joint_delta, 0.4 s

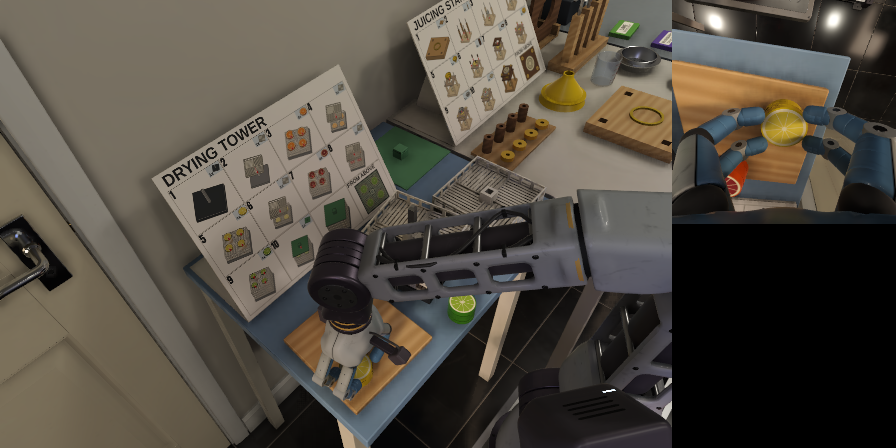R joints -32 -12 123 0 68 -67, 570 169 831, 1 0 -100, -16 99 0, 37, tips 19 -26 130, 18 27 130, -18 27 130, -18 -27 131. Torso joints 79. Camera 301 393 1538, 52 -44 -73, -71 -70 -9

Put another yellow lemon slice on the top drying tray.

R505495482500523495496t500500499i500495498m500496499r500505498
